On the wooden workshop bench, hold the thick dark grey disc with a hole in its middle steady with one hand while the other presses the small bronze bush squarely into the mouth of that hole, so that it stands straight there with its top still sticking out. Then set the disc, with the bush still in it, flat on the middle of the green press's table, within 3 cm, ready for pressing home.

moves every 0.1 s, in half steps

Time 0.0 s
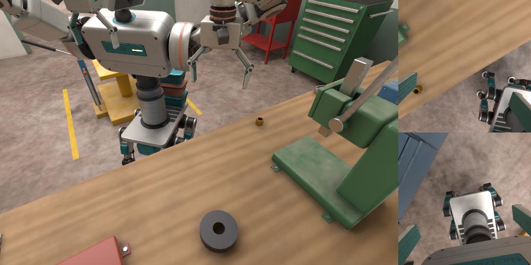C543 R405570445500600500404500526144e325527459 L513580389500600500404500526144e559538457

hold
L503508486495502502500
L509520467488504504500
L517540438475508507500
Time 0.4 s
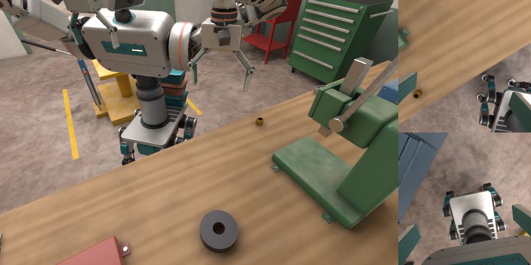C543 R405570445500600500404500526144e325527459 L514581387499600496404500528144e560539456

L522558409466512510500
L527568390458516513500
L530574378453516515500
L529574374452516517500
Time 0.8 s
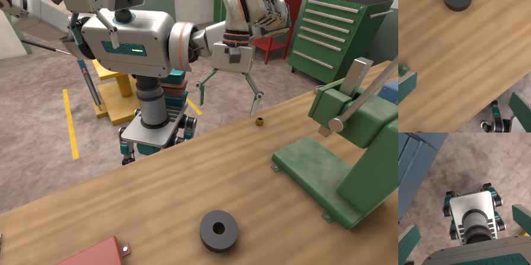C543 R405570445500600500404500526144e325527459 L518592369490596475407500536144e566553454

L529576374451516519497
L529576374451516521500
L529576374451516521500
L529576374452516522500
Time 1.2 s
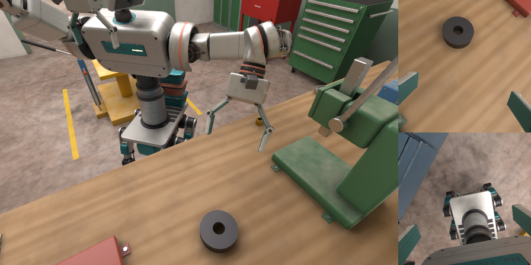C543 R405570445500600500404500526144e325527459 L523605349476585453410499545141e572573452

L527576375452518524500
L515578377456516523500
L498580383459514522500
L484574396467510517500
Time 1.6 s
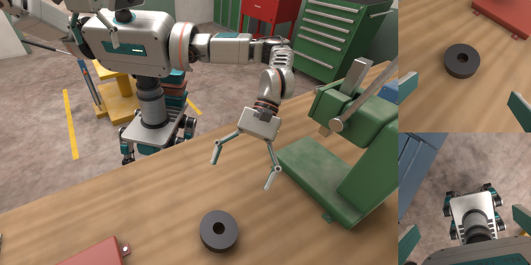C543 R405570445500600500404500526144e325527459 L524617329461569439415499553141e572580451

L476562415475506514500
L479544440484502508500
L486526464490500504500
L493510484
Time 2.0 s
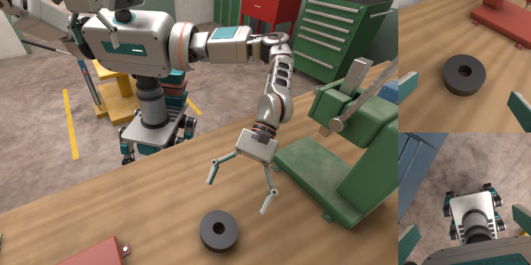C543 R405570444500600500404500526144e325527459 L521625320456561434417500555141e569575445

hold
hold
hold
L492510488
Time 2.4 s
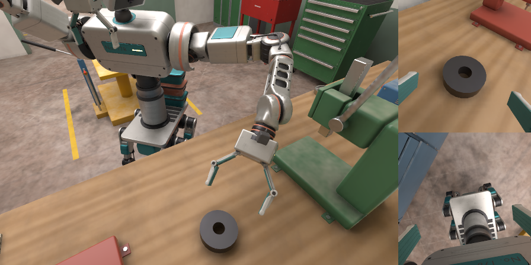C543 R405570444500600500404500526144e325527459 L520625320456561433416500555141e569575445

L483518474499500502494
L470534456
L460548443500500500486
L462556444
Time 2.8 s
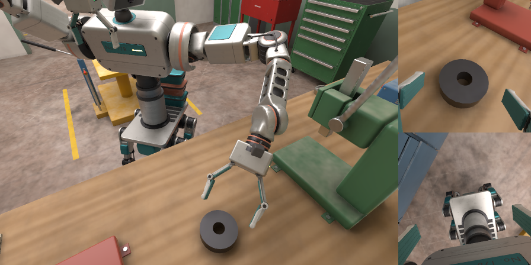C543 R405570445500600500404500526144e325527459 L516630313456560434417500555127e565572438

L468558452498500499493
L477554465
L484546476
L491532485
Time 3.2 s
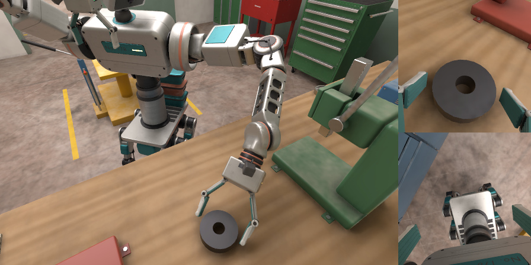C543 R405570444500600500404500526144e325527459 L512639307456560433417500555120e559573430

hold
hold
hold
hold
L500500500500500500460
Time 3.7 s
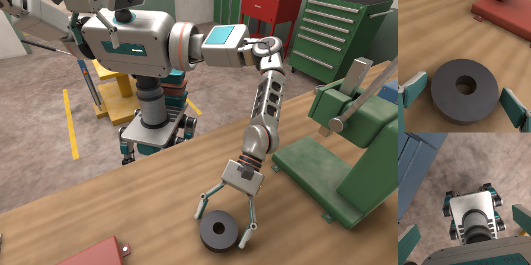C543 R405570445500600500404500526144e325527459 L511640307456560433417500555120e558574428

L500500500500500500460
L500500500500500500460
L500500500500500500460
L500500500500498500490
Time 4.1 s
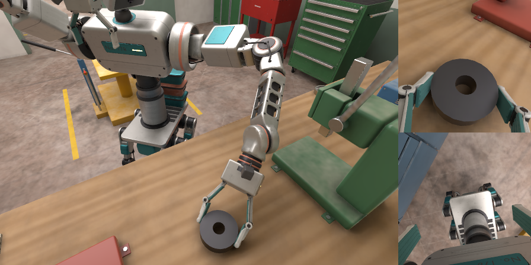C543 R405570445500600500404500526144e325527459 L511640307456560433417500555099e558574428

L500500500500498500490
L500500500500500500490
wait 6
L500496500
L500490500
L499472502e504494506
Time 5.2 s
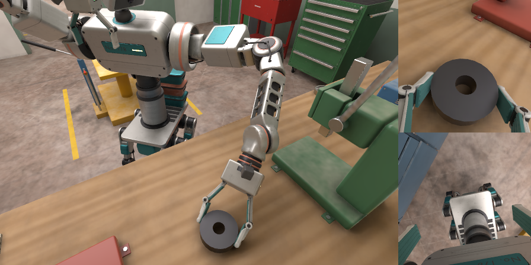C543 R405570444500600500404500526144e325527459 L511640307456560433417500555099e559574428

L494454504
L478446513499504502500
L461446523497510503500
L464460526
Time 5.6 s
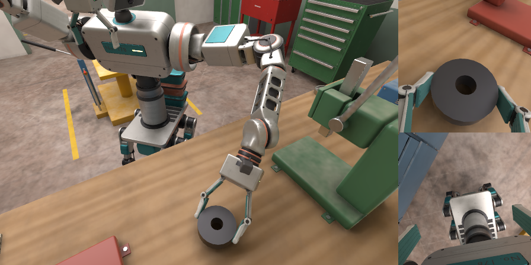C543 R405570444500600500404500526144e325527459 L509634308455560435418500557099e559571430

hold
hold
hold
hold
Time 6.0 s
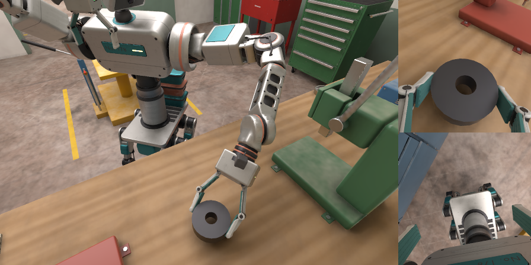C543 R405570444500600500404500526144e325527459 L506633310453560436419499559099e560571431

hold
hold
L481492516497506501500
L458488530497512501500
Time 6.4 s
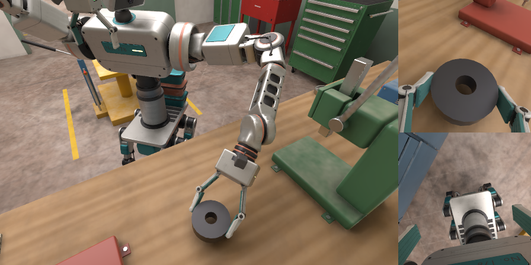C543 R405570444500600500404500526144e325527459 L506633310452560436419499559099e560571431

L425488552498520499500
L402490566498526499500
L388492575500530500500e503496503
L383494582499532502500e502502501
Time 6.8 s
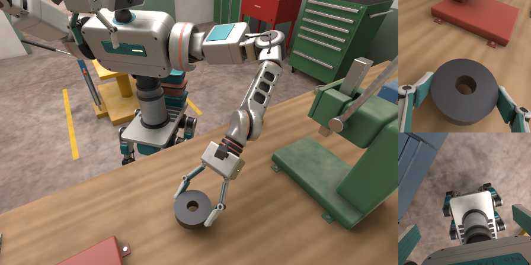C543 R405570444500600500404500526144e325527459 L492632319445560442428500569099e560569432

L381494581499532502500e499502497
L380494583497532501500e494498493
L380494583498532499500e490492487
L382494584500532500500e484492481
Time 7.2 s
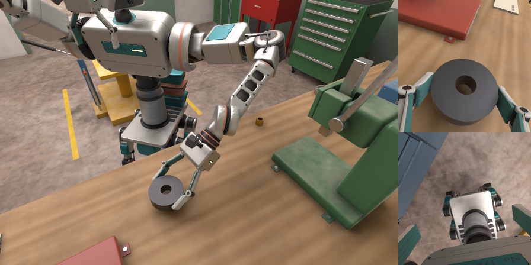C543 R405570444500600500404500526144e325527459 L472633332435560452441500581099e559569431

L383494582499532502500e479492477
L391500579499530502500e476496475
L415514561499524502500e480504475
L447526541e485512479
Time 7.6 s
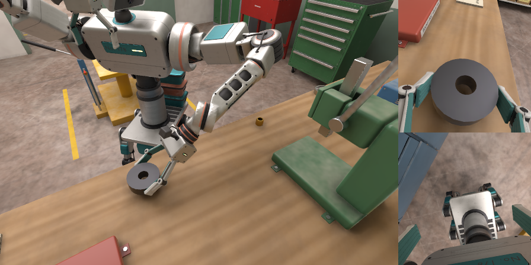C543 R405570444500600500404500526144e325527459 L454633344429560464455500589099e556567427

L476536523499508502500e490518483
L492536510e497522490
L500524504e497516492
Le501512498
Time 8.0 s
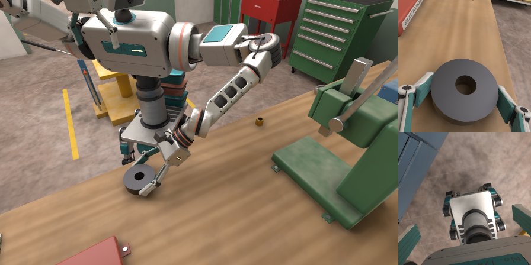C543 R405570444500600500404500526144e325527459 L451640347427559467459500591099e554570425

L504500502
hold
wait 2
L502494501
hold
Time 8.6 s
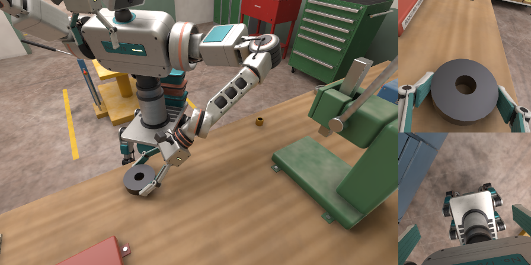C543 R405571444500600500404500526144e325527459 L451640347427559466458500591099e555570425

hold
hold
L500500500500500500531
hold
hold
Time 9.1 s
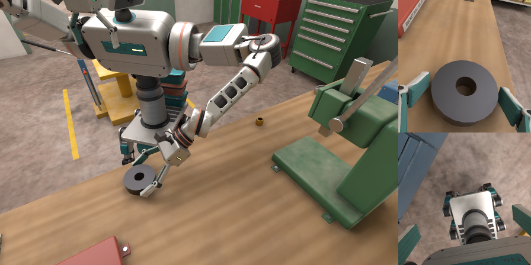C543 R405570445500600500404500526144e325527459 L451639347427559466458501591125e555570425

hold
hold
hold
L507494505
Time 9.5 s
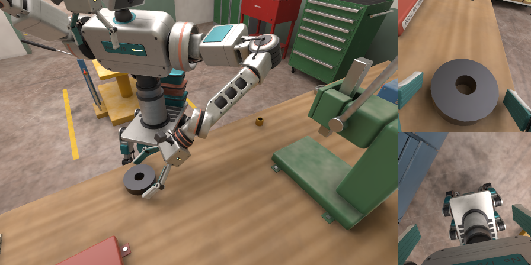C543 R405570444500600500404500526144e325527459 L451640347427559466458500591131e554570425

L523484512501500498500
L546470521
L573448534
R501500498 L593436546501500498496
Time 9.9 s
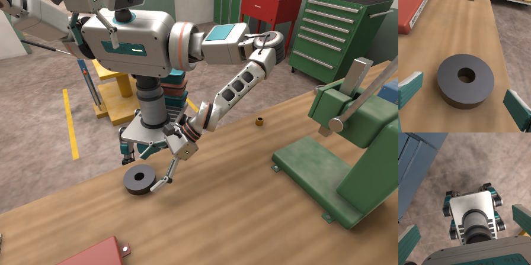C543 R405570444500600500404500526144e325527459 L459635351427560466458501591131e559570430

R505508487496496500500 L606438558502500496500
R511516472490490503500 L611448567504502495491
R515526457486484503500 L613464574505502493500
R520534441481480503500 L616474577506502491495e545668607
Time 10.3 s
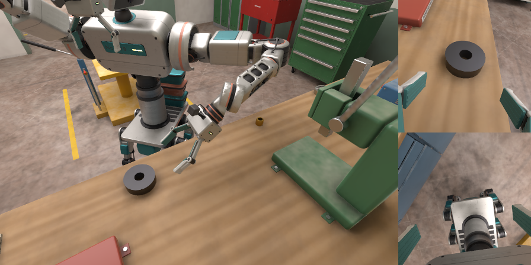C543 R406573440499600495402500521144e326527458 L477626361429562467458501591118e572581449

R524542430479476504500 L617482580506500491500e525666599
R524546424475474503500 L619484578506500490495e509642590
R528548421473474502500 L625486581506498490500e500610584
R528546421473474502500 L625484581507500488495
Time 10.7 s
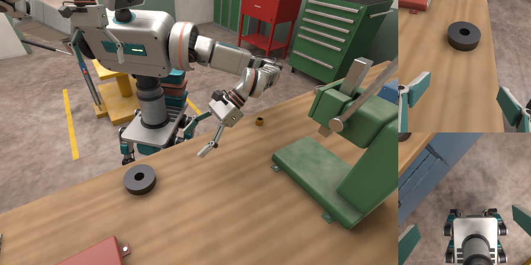C543 R410581427499598482400500507144e329530455 L496623373432566468458501591108e575607465

R528548421474472500500 L625484581507500488500
R529548419474472500500 L623482580507500488495
R529546419473472498500 L622482582506500490500
R528546421473472498500 L622482582506500490495
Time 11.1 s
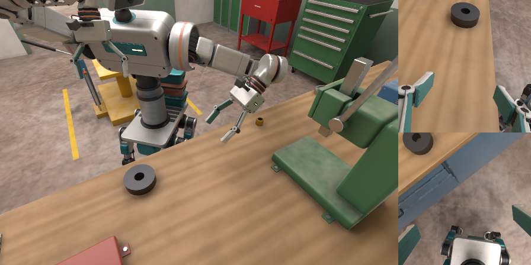C543 R415588414503595469400500491144e331534451 L516621386436570469458501591097e574616476

R528548421474472496500 L624482583506502490500
R528548421474472494500 L622482582507502488495
R529548419473474493500 L622480582507502488500
R530546421473474491497 L620480581507500488495
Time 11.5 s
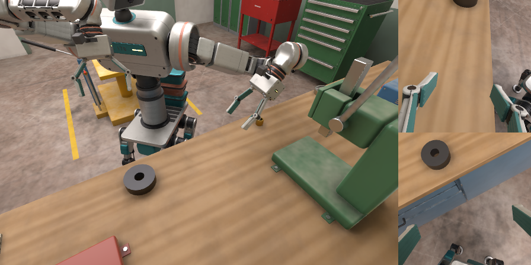C543 R419596401511589457403500476144e330541446 L536618399440575472458501591087e575616487

R530548421473472491500 L622480582506500490500
R530546421475472492500e482568469 L623480580506500490495
R528548421476472490500e482570471 L623480580506502490500
R529548419477472488500e481574473 L621480579506502490495
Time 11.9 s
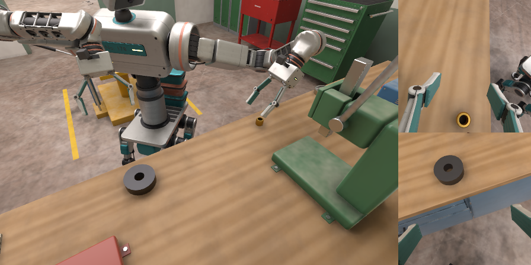C543 R424604388522582448408500461141e328551442 L556615412444578474458500591077e575610497

R529546419475472488500e479574477 L620478581506502490500
R530546421475474488500e479582477 L610490575505500487497
R529548423477474487500e483586478 L584520560506500485500
R532550422478474485500 L549548539505500487500
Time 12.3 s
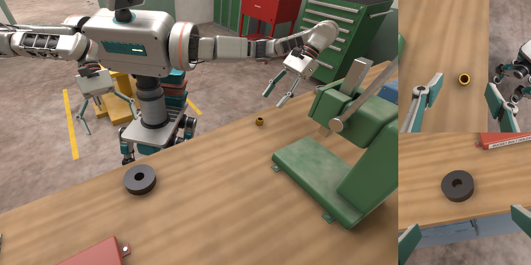C543 R429612375536573442415500448141e325563438 L572615423449582476458500591073e575601506

R536550426480474485500 L513562516506500490500
R540552432482476486500 L493558501505500493500
R544550440484480487500 L487538495
R541548447485484490500
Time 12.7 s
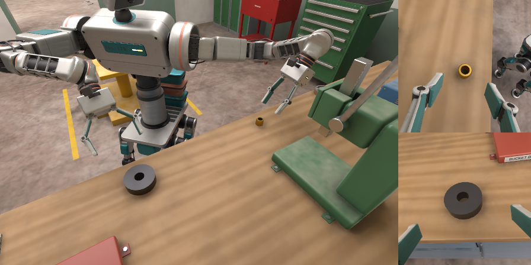C543 R435620364548565441423500437141e325577435 L572624423452585478458500591073e574603509

R535538460489488491500
R526528472492492493500
hold
hold
